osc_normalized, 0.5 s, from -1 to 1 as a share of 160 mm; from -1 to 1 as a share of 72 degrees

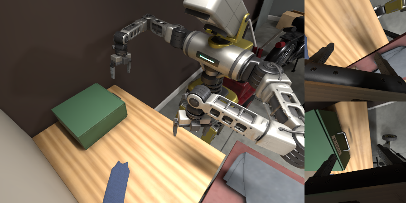R 335 -408 993, 21 3 -98, -96 -16 -21, 110. L 347 140 1002, 0 0 -100, -77 64 0, 110. Base. Camera 693 331 1576, -43 -54 -72, -77 64 -2

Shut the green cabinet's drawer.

[-0.039, -0.007, 0.055, 0.000, 0.000, 0.000, -1.00, 0.000, 0.000, 0.000, 0.000, 0.000, 0.000, -1.00, -0.001, 0.000, -0.001]
